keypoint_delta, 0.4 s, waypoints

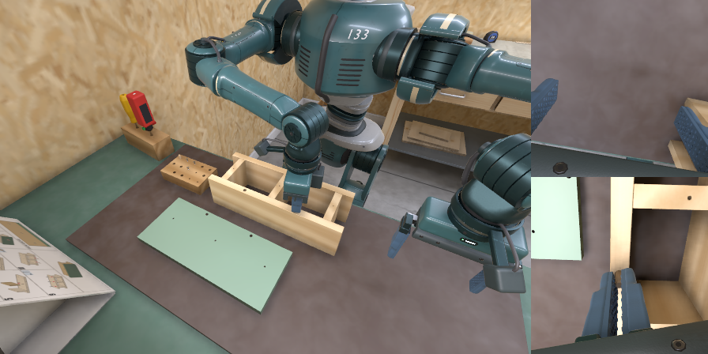R 62 445 369, 0 100 0, 25 0 97, 6. L 262 394 196, 0 100 0, -87 0 49, 110. Base. Camera 1429, -1 70 72, 100 2 0

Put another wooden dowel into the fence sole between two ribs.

R499516500502499507499499495 L500501499499500500499500500 B500500500
